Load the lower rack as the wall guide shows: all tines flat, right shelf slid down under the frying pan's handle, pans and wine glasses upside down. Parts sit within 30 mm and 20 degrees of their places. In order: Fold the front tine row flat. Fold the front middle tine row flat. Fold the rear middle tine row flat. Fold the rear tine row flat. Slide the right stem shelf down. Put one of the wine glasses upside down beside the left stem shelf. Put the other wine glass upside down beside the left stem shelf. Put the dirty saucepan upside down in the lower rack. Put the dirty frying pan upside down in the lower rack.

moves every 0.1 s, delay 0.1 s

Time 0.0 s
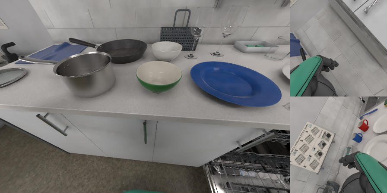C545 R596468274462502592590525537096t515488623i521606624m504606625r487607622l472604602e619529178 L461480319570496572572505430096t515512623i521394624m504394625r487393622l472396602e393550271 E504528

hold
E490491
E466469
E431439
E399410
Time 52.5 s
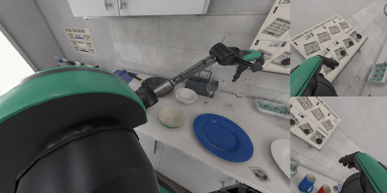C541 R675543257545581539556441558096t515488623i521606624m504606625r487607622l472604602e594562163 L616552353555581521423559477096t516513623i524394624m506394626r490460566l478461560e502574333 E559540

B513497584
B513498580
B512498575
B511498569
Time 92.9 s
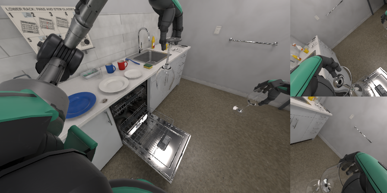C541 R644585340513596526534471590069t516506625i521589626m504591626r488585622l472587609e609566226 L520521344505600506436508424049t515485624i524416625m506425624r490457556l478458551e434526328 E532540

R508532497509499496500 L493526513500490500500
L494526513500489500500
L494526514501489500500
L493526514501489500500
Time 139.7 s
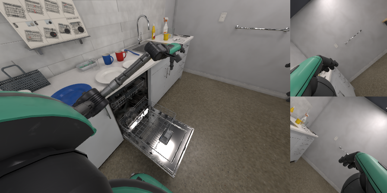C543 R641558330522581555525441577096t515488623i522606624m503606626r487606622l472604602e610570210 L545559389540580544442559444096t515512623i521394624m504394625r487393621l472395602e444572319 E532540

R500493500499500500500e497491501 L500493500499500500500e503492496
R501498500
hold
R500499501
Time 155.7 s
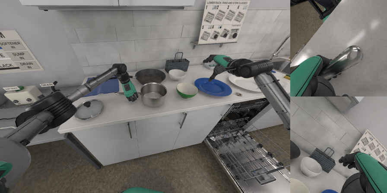C541 R589562378499581558493442581096t515488623i522606624m503606626r487606622l472604602e607572255 L473609384508580560469445577047t515484624i521421625m504422625r487421621l472419609e426558303 E509537

L496465475e473491492
L496466475
L499469480500500500500
L502475486
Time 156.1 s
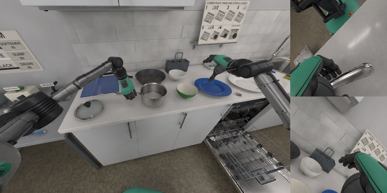C541 R589562378499581558492442581096t515488623i522606624m503606626r487606622l472604602e607572256 L472596374508579561469444577047t515484624i521421625m504422625r487421621l472419609e416556301 E509537

L503484493500500500500
hold
L500499500
hold
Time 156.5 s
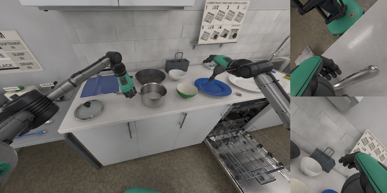C541 R589562378499581558493442581096t515488623i522606624m503606626r487606622l472604602e607572255 L472590372508579561469444577047t515484624i521421625m504422625r487421621l472419609e414554300 E509537

hold
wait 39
L500502501
L501515507
L502529514
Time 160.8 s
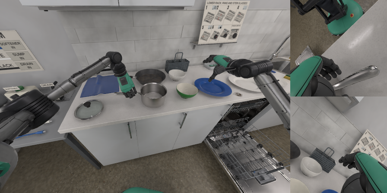C541 R589562378499581558493442581096t515488623i522606624m503606626r487606622l472604602e607572255 L473591372508579561469444577047t515484624i521421625m504422625r487421621l472419609e414554300 E509537

L503533519
L503530520
L503527520
L503524518
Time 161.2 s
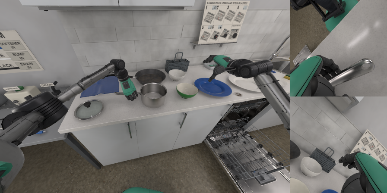C541 R589562378499581558493442581096t515488623i522606624m503606626r487606622l472604602e607572255 L473603379508579560469444577047t515484624i521421625m504422625r487421621l472419609e420557302 E509537

L502515512
hold
hold
hold
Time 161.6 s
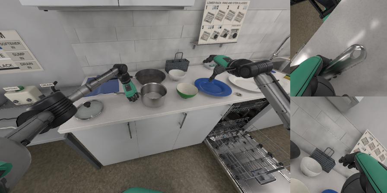C541 R589562378499581558493442581096t515488623i522606624m503606626r487606622l472604602e607572255 L474610384508579561469444577047t515484624i521421625m504422625r487421621l472419609e426558303 E509537

hold
hold
L499486490
L497473480
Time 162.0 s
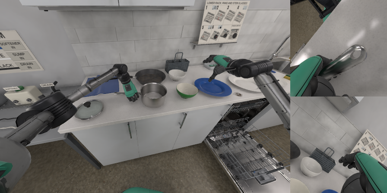C541 R589562378499581558493442581096t515488623i522606624m503606626r487606622l472604602e607572255 L474609384508579561469444577047t515484624i521421625m504422625r487421621l472419609e426558303 E509537

L495466474
L496467474
L498469480499500500500e484490497
L500473488
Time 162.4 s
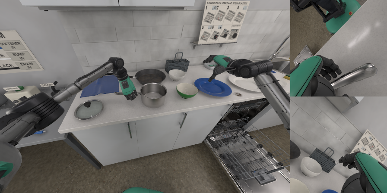C541 R589562378499581558492442581096t515488623i522606624m503606626r487606622l472604602e608572256 L473596374508579561469444577047t515484624i521421625m504422625r487421621l472419609e417557301 E509537

L501484495
hold
hold
hold
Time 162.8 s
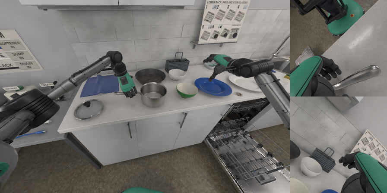C541 R589561378499581558493442581096t515488623i522606624m503606626r487606622l472604602e607572255 L473590372508579560469444577047t515484624i521421625m504422625r487421621l472419609e414554300 E509537

L499499499
hold
hold
L500500500
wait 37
L500502501
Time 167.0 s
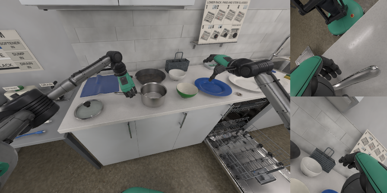C541 R589561378499581558493442581096t515488623i522606624m503606626r487606622l472604602e607572255 L473590372508579560469444577047t515484624i521421625m504422625r487421621l472419609e414554300 E509537

L499515507
L497528514
L499533519
L501530520
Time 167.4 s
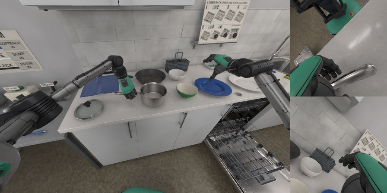C541 R589561378499581558493442581096t515488623i522606624m503606626r487606622l472604602e607572256 L472597376508579560469445577047t515484624i521421625m504422625r487421621l472419609e416555301 E509537

L503527520
L503524518
L502515511
hold
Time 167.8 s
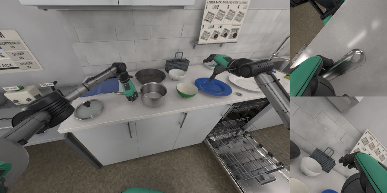C541 R589562378499581558493442581096t515488623i522606624m503606626r487606622l472604602e607572255 L473608383508580560469445577047t515484624i521421625m504422625r487421621l472419609e424558303 E509537

hold
hold
hold
hold
hold
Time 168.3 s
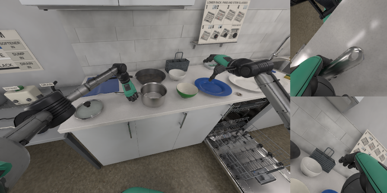C541 R589561378499581558493442581096t515488623i522606624m503606626r487606622l472604602e607572255 L473609384508579560469444577047t515484624i521421625m504422625r487421621l472419609e425558303 E509537

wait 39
Lt501491500i500509500m500508500r500509500l500508500
Lt501484501i502506501m499507502r498506502l499512501
Lt502481500i502514498m500513496r499513497l499513500
Lt503480498i501514497m501513496r500513496l500512499
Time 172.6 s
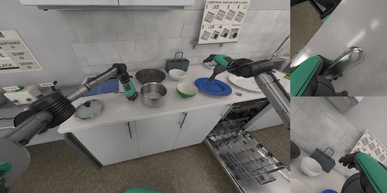C541 R589561378499581558493442581096t515488623i522606624m503606626r487606622l472604602e607572255 L473609384508579560469444577030t516474625i522428626m503428626r486427622l472428610e425558303 E509537

Lt503481496i499514496m501513495r501513496l501512498
Li499513495m501512494r502512495l501512497
Li499513495m500512494r502512494l502511497
Li499512494m500511493r502511494l503511496
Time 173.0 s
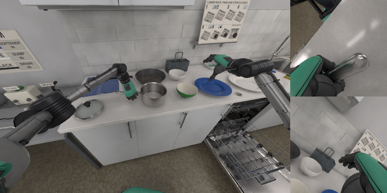C541 R589561378499581558493442581096t515488623i522606624m503606626r487606622l472604602e607572255 L473609384508579561469444577000t518455622i522444621m505446619r488445616l472443607e425558303 E509537

Lt500493497i498512494m500511492r501511493l504510495
Lt501488495i498512494m501510492r501510492l505509495
Lt501482492i499512493m500509491r501510492l505508494
Lt502478489m500508491r501509491l504508494
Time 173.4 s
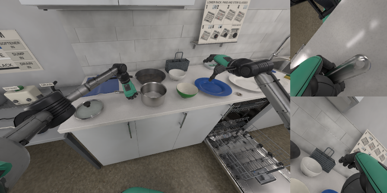C541 R589562378499581558493442581096t515488623i522606624m503606626r487606622l472604602e607572255 L473609384508579561470444577000t517457623i521448620m505459610r489459606l478454602e425558303 E509537

Lt503475487m500506492r501508491l503509493
Lm500504493r501505493l503508493
hold
L499499500t499497499m501504493r500501496l502503496
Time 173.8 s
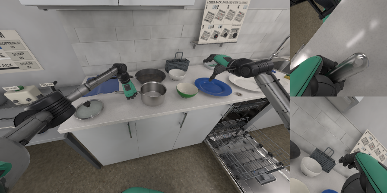C541 R589561378499581558493442581096t515488623i522606624m503606626r487606622l472604602e607572255 L473609384508579561470444577000t517453621i525448620m505462604r491468596l480463595e425558303 E509537

Lt500496499r500500496l503502496
Lt500495499m500504493r500500496
Lt500491498i495511493r500500497l502501498
Lt500488497
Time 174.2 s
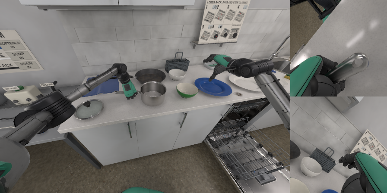C541 R589562378499581558493442581096t515488623i522606624m503606626r487606622l472604602e607572255 L473609384508579561470444577000t517456623i525450619m505463602r491469591l480464592e425558303 E509537

L499497493498497499500t501485495
L497495476494491499500
L496492461491486498500
L496491456489483497500
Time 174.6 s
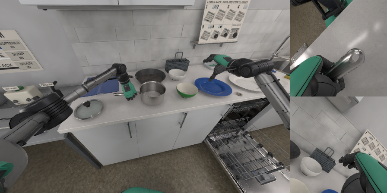C541 R589562378499581558493442581096t515488623i522606624m503606626r487606622l472604602e607572255 L472608377503582557464448577000t517456624i522448619m505463602r491469590l480464591e422559302 E509537

L497491459490482497500t501488495m501504493e476503487
L500495465491482496500t501489495e480503488
L504497470493481495500t501491496e483504488
L506500474494481494500t500492496e485507488
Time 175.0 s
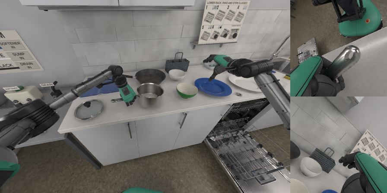C541 R589562378499581558492442581096t515488623i522606624m503606626r487606622l472604602e607572256 L471606362493588546444458572000t517456623i522448619m505463602r491469590l480464591e413561297 E509537

L507500476494481494500e486506488
L507500477495481494500
L509498479495480494500
L511499480496480494500
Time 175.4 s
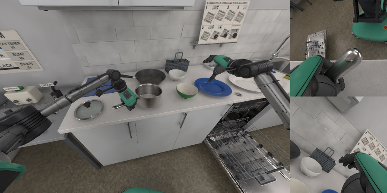C541 R589562378499581558493442581096t515488623i522606624m503606626r487606622l472604602e607572255 L474607352488592537424468557000t517456623i522449619m505463601r491469590l480464592e407563292 E509537

L512499481497481493500
L513499483497481493500
L514500485497481493500
L516500487498481492500
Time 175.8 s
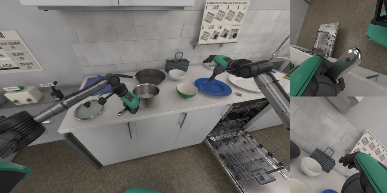C541 R589562378499581558493442581096t515488623i522606624m503606626r487606622l472604602e607572255 L479608345487595528409477535000t517456623i522449619m505463601r491469590l480464592e404566288 E509537

L517499488499481492500
L517499490499481492500
L518499491500481493500
L519499493501481493500
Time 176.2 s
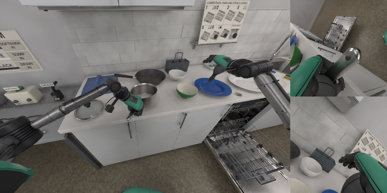C541 R589562378499581558493442581096t515488623i522606624m503606626r487606622l472604602e607572255 L486608340489597522402487511000t517456623i522449619m505463601r491469590l480464592e402568285 E509537

L520499495501481492500
L519499498501480492500
L519499500502480493500
L520498501503481493500
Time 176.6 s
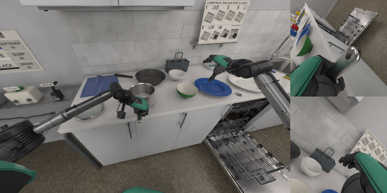C541 R589562378499581558493442581096t515488623i522606624m503606626r487606622l472604602e607572255 L494609339493598519401496484000t517456623i522449619m505463601r491469590l480464592e403572284 E509537

L520499503503481493500
L520499505503481493500
L520499508504481493500
L519499509505481494500
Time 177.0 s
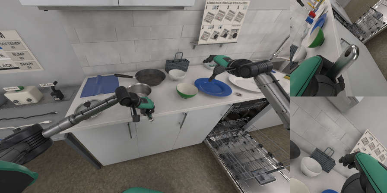C541 R589562378499581558493442581096t515488623i522606624m503606626r487606622l472604602e607572255 L503609340497598519409505459000t517456623i522449619m505463601r491469590l480464592e407576284 E509537

L518499511505480494500
L518499513505480495500
L517499514505480495500
L517498516506480496500
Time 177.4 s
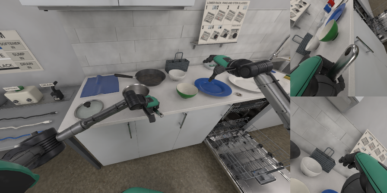C541 R589562378499581558493442581096t515488623i522606624m503606626r487606622l472604602e607572255 L510609346499597523424515436000t517456623i522449619m505463601r491469590l480464592e415582284 E509537

L515499517506480496500e526511503
L514499519506481496500
L513499520506481497500
L512498522507480497500
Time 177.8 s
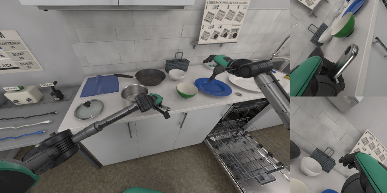C541 R589562378499581558493442581096t515488623i522606624m503606626r487606622l472604602e607572255 L516608353499596529445524420000t517456623i522449619m505463601r491469590l480464592e426587285 E509537

L511499523507480497500
L510499523507481497500
L509497522507482497500
L507493518508485495500
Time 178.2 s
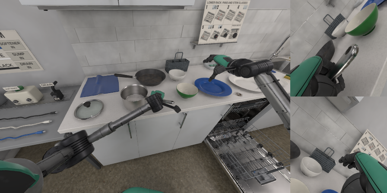C541 R589562378499581558493442581096t515488623i522606624m503606626r487606622l472604602e607572255 L521608363496593536469533411000t517456623i522449619m505464601r491469590l480464592e438589286 E509537

L506489514510488491500
L504485509511492488500
L502483506512495486500
L500481504512497486500
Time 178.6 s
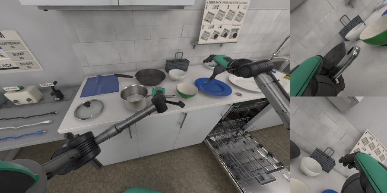C541 R589562378499581558493442581096t515488623i522606624m503606626r487606622l472604602e607572255 L524603369504588548488548413000t517456623i522449619m505464601r491469590l480464592e444590285 E509537

L500482504513497486500e493505493
L500482505514496486500t500492497l502501498e495505494
L500483504514496486500t500493497l502501497
L499483504514496486500
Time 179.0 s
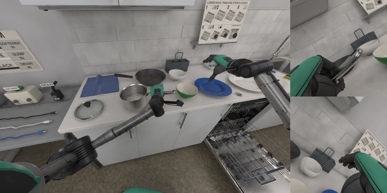C541 R589562378499581558493442581096t515488623i522606624m503606626r487606622l472604602e607572255 L524596372519575563503564423000t517456623i522449619m505464601r491469590l480464591e442593282 E509537

L498482504514495487500
L498483504514495487500t499493496l503501497
L498483504515495487500
L497484504515495487500
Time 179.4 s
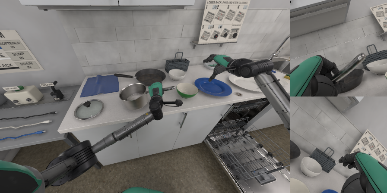C541 R589562378499581558493442581096t515488623i522606624m503606626r487606622l472604602e607572255 L524589374528557578520576438000t517457622i521449619m505464601r491469589l480464590e442595279 E509537

L496483504515494488500e507500500
L496484503514494488500e508498502
L495483503515494488500e510497503
L495484503515493488500e512497504
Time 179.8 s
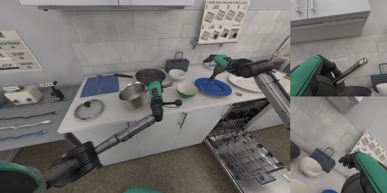C541 R589562378499581558493442581096t515488623i522606624m503606626r487606622l472604602e607572255 L522581376529534589538582457000t517457622i521449618m505465600r491469589l480464589e445596278 E509537

L495484503515493488500
L495484503514493488500
L496486503512495490500i499511493
L498491501507497494500t499493497l504501497
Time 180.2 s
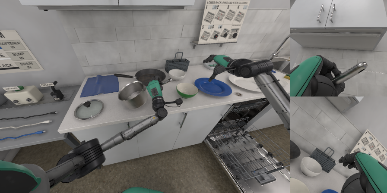C541 R589562378499581558493442581096t515488623i522606624m503606626r487606622l472604602e607572255 L520574378525509596554581478000t517457622i522449618m505465600r491469589l480465589e450594280 E509537

L499498500i498511493
Lt499494496i496511493r500499501
hold
Lt497511500m500504492r500503492l504503494
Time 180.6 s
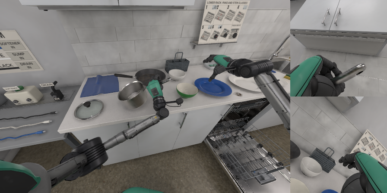C541 R589562378499581558493442581096t515488623i522606624m503606626r487606622l472604602e607572255 L520573378523505597557580482000t518458622i522450617m505465600r491469588l480465589e452593281 E509537

Lt495520502i497511493m500506490r500504490l504505492
Lt495526503i497510493m500506490r500504490l504505492
Lt496524501i498510492m500505490r500502491l503504491
Lt499519500i499507493m500502493l503503492
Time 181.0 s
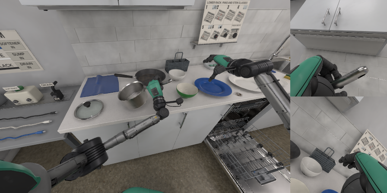C541 R589562378499581558493442581096t515488623i522606624m503606626r487606622l472604602e607572255 L520573378523505597557580482000t513481624i520462610m505471589r492473578l481470581e452593281 E509537

Lt501513499i499505493m500500494r500499495l503502493
Lt502502499m500499496r500499496l503501494
Lt501492498i500502496m500499496r500498496l502500495
Lt499485498i500502495m500499496r499498496l502499496
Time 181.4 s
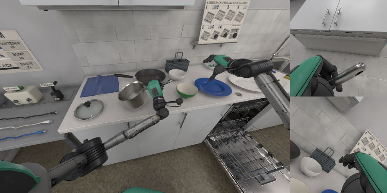C541 R589562378499581558493442581096t515488623i522606624m503606626r487606622l472604602e607572255 L520573378523505597557580482009t514495623i518468602m505472581r492473571l482473573e452593281 E509537

Lm500498496r499498497l502499496
Li500501496m500498496r499498497l502499496
Li500500496m500498496r500498497l501499496
Lt500498500i500500496m500498496r500498497l501499496
Lt499502502m500498497r499498497l501498497
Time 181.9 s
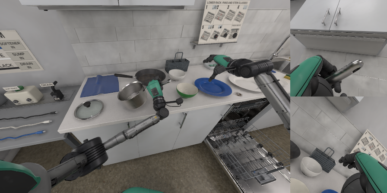C541 R589562378499581558493442581096t515488623i522606624m503606626r487606622l472604602e607572255 L520573378523505597557580482000t513481621i519470594m505469574r492470566l482471567e452593281 E509537

Lt500498502i500500496m500498497r499497497l501498497
Lt502480500i500500496m500497497l501498497
Lt503475497i500500496m500497497r499497498l501498497
Lt504472493i500500496m500497497r499497498l501498496
Lt505471487i500501495m500497497r499497498l501499496
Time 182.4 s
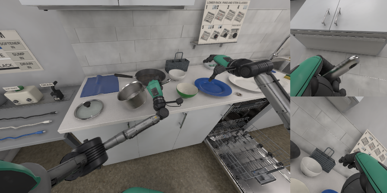C541 R589562378499581558493442581096t515488623i522606624m503606626r487606622l472604602e607572255 L520573378523505597557580482000t513469623i519469590m505465570r491467562l481469563e452593281 E509537

Lt504471485i500502494m500498497r500497498l501499495
Lt505472483i500503492m500498496r500497498l501499495
Lt507475483i500504491m500498496l500499495
Lt509477483i499504491r499497499l500499495
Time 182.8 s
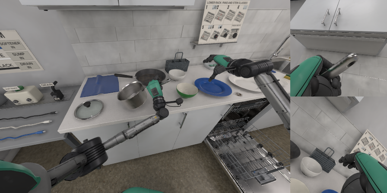C541 R589562378499581558493442581096t515488623i522606624m503606626r487606622l472604602e607572255 L520573378523505597557580482000t512451614i520464587m505464567r491464560l480467559e452593281 E509537

Lt509479484i499504491m500497497r499497499l500498496
hold
hold
hold
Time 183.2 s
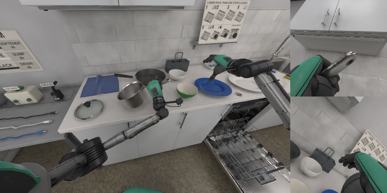C541 R589562378499581558493442581096t515488623i522606624m503606626r487606622l472604602e607572255 L520573378523505597556581482000t512443607i520463584m505462566r490463558l479464555e452593281 E509537

hold
hold
hold
hold
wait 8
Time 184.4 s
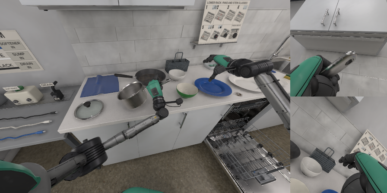C541 R589562378499581558493442581096t515488623i522606624m503606626r487606622l472604602e607572255 L520573378523505597556581482000t512442607i521461583m505462566r490463558l479464555e451593281 E509537

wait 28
L489487503497500491500
L477475507495500484500
L471468509494500480500
L471470509493500480500
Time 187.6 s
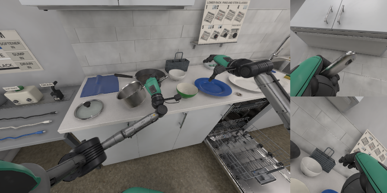C541 R589562378499581558493442581096t515488623i522606624m503606626r487606622l472604602e607572255 L515568380524506597563575480000t512442607i521461583m505462566r490463558l479464555e450594281 E509537

L471472509493500480500e493498502
L470476509493501480500t507483487i499504491m500497497r500499500l498498499e487493509
L469480510494501480500t506482486r500498500l497498500e481489513
L467484510493500480500i499503492r500497501l497497500e483491510
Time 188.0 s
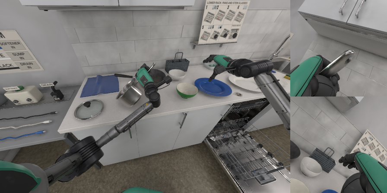C541 R589562378499581558493442581096t515488623i522606624m503606626r487606622l472604602e607572255 L504557383527508596580554473000t512442606i521461583m505461565r490463558l479463555e446593282 E509537

L466487510493500481500i499502492m500498496e488496504
L467489510493500481500i500502492m500498495l500500499e496503497
L466493511494500481500i500502492m500499494r500498500l503502498e499505494
L466497511494500480500e497504495
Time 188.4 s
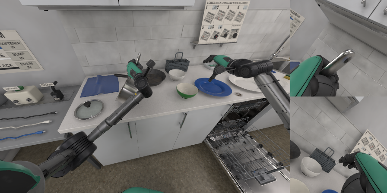C541 R589562378499581558492442581096t515488623i522606624m503606626r487606622l472604602e608572255 L490552388530510595590529469000t514437603i520460574m505459565r490461559l476460555e440591284 E509537

L465500511494500480500i500500493m500501499r500501499l502502499
L465502511494500480500r500502498l501502498
L465502511494500480500t503487489m500503498r499503498l501502498
L465500511494501481500i500499495m500504497
